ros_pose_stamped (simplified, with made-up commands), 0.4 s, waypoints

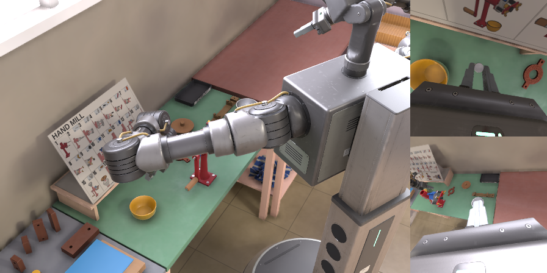R 507 -221 1071, 52 61 -61, 74 -67 -4, 0. L 433 448 750, 32 13 -94, 46 -89 4, 20. Base. Camera -634 892 1908, 64 -40 -65, -53 -85 0
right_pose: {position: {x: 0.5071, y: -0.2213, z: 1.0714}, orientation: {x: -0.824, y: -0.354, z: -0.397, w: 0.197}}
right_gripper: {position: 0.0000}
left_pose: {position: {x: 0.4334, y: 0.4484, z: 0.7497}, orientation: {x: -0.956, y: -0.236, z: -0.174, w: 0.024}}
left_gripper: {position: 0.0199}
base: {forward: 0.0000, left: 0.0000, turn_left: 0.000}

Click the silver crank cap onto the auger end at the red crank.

right_pose: {position: {x: 0.4958, y: -0.1104, z: 0.9838}, orientation: {x: -0.703, y: -0.486, z: -0.393, w: 0.339}}
right_gripper: {position: 0.0005}
left_pose: {position: {x: 0.4355, y: 0.4081, z: 0.7575}, orientation: {x: -0.928, y: -0.295, z: -0.178, w: -0.144}}
left_gripper: {position: 0.0090}
